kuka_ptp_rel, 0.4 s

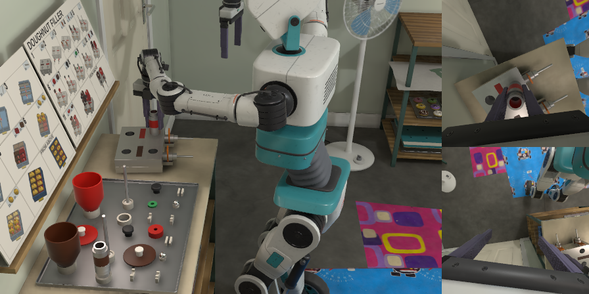R joints -13 130 25 109 -51 84 -150, 381 -336 298, 0 0 -100, 0 100 0, 128. L joints 84 -1 -82 53 80 -93 146, 552 -14 96, 0 0 -100, -100 -5 0, 38. Torso joints 352. Base. Camera -351 1618 1128, 31 -79 -52, -93 -37 1

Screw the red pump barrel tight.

R: PTP_REL {A1 0.18, A2 0.14, A3 0.17, A4 -0.34, A5 0.28, A6 0.42, A7 -0.14}
L: PTP_REL {A1 0.86, A2 0.13, A3 -1.11, A4 0.35, A5 1.13, A6 0.32, A7 -38.44}
L: GRIP(0.0)
SET_torso({t1 -3.1})
